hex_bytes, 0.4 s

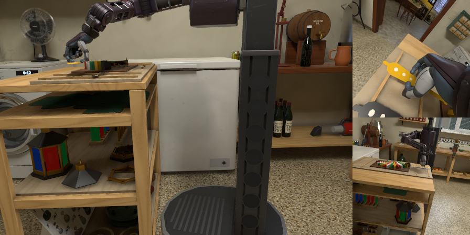R -368 52 957, -1 99 -17, -100 0 7, 14, tips 13 17 91, 15 51 92, 6 36 59, -8 34 52, -18 33 47. Base. Camera 944, -1 27 96, 100 2 0

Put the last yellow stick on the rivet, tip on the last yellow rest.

5C279E66B7D080392EDDD800800800800800800800800800800800800800800800800800800
